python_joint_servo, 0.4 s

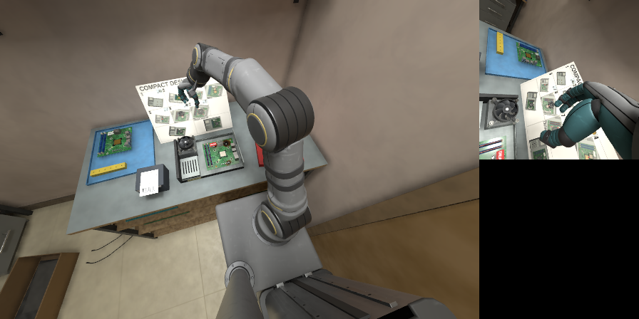R joints -13 18 1 86 25 44 -41, 540 184 310, 1 1 -100, 74 67 1, 44, tips 13 11 104, 18 68 106, 3 68 106. Torso joints 580. Base. Camera 4 141 736, 48 -14 -86, -28 -96 0
arm.servo_j([-0.230, 0.310, 0.012, 1.508, 0.429, 0.775, -0.718])
arm.gripper.move(0.044)
arm.move_thumb(0.013, 0.011, 0.104)
arm.move_index(0.018, 0.068, 0.106)
arm.move_middle(0.003, 0.068, 0.106)
torso.move(0.580)
base.move(0.000, 0.000, 0.000)

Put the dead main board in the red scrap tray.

arm.servo_j([-0.228, 0.314, 0.013, 1.524, 0.437, 0.757, -0.730])
arm.move_middle(0.003, 0.068, 0.105)
torso.move(0.538)
